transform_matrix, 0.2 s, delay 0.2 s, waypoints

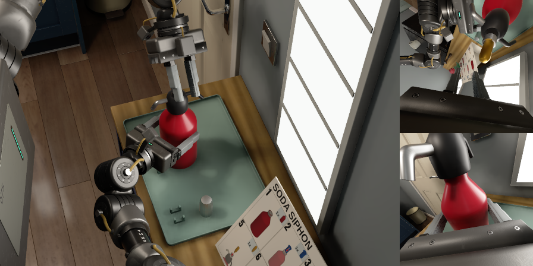R 430 276 884, 66 72 -21, 73 -68 0, 83. L 448 218 1072, 15 -66 -73, 86 45 -23, 28. Camera 406 -647 2100, 5 60 -80, 100 -8 0
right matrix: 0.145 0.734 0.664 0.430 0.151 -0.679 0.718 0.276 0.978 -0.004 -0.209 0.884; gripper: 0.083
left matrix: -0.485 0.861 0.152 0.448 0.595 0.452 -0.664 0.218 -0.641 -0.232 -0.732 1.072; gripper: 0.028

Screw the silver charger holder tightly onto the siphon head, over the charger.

right matrix: 0.138 0.737 0.662 0.431 0.161 -0.676 0.719 0.277 0.977 0.008 -0.212 0.884; gripper: 0.076
left matrix: -0.780 0.619 0.085 0.471 0.557 0.750 -0.356 0.148 -0.284 -0.231 -0.931 0.998; gripper: 0.045
